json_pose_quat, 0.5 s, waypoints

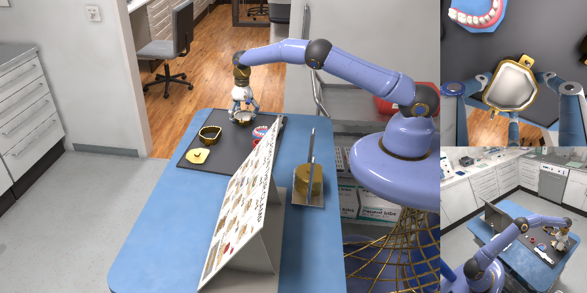R 646 -211 32, 0 -1 -100, 100 -9 0, 77, tips 0 -47 146, 40 23 146, -39 23 146. Base. Camera 437 1065 779, 19 -80 -57, -98 -21 -4
{"arm": {"position": [0.646, -0.211, 0.032], "rotation": [0.003, 0.738, 0.675, -0.003], "gripper": 0.077, "thumb": [0.000, -0.047, 0.146], "index": [0.040, 0.023, 0.146], "middle": [-0.039, 0.023, 0.146]}, "base": [0.000, 0.000, 0.000]}

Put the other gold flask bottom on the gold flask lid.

{"arm": {"position": [0.629, -0.188, 0.117], "gripper": 0.062, "thumb": [0.000, -0.019, 0.139], "index": [0.006, 0.004, 0.133], "middle": [-0.006, 0.003, 0.134]}}
